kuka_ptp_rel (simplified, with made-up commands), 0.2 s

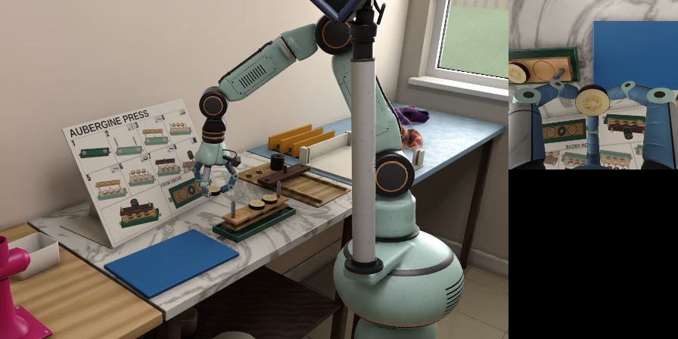R joints -37 14 109 -6 50 -17, 351 266 140, 0 1 -100, 54 84 1, 45, tips 0 -32 134, 26 15 133, -26 15 133. Torso joints 274. Base. Camera -595 1218 721, 60 -72 -36, -75 -65 5

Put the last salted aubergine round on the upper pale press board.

PTP_REL {A1 4.78, A2 -3.53, A3 5.85, A4 0.60, A5 -2.31, A6 -3.13}
GRIP(30.9)
